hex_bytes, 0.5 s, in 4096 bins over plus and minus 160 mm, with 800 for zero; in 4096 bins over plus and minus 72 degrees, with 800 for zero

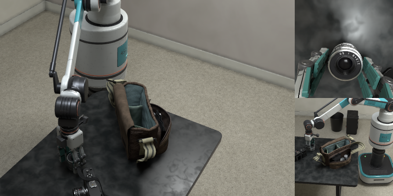R -216 1168 1092, 0 100 0, 73 0 -69, 66. Camera 1204, 3 62 78, 100 -5 0

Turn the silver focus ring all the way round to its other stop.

8998097A5802801B8C73A
